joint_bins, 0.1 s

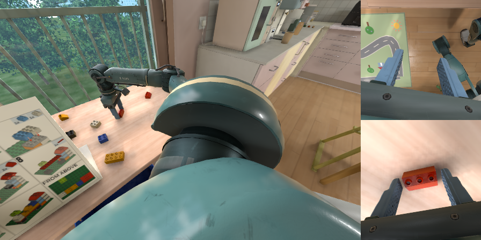R joints 67 57 -64 74 -103 92 -8, 518 -426 18, 0 0 -100, -38 92 0, 62. L joints 123 47 -102 112 115 -93 22, 392 186 221, 0 0 -100, -66 -75 0, 54. Torso joints 248. Base. Head -71 45. Camera 56 -77 439, 23 -67 -71, -95 -32 0

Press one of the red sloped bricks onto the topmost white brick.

128 128 128 128 128 128 128 145 128 128 128 128 128 128 128 126 128 128 128 128 128 128
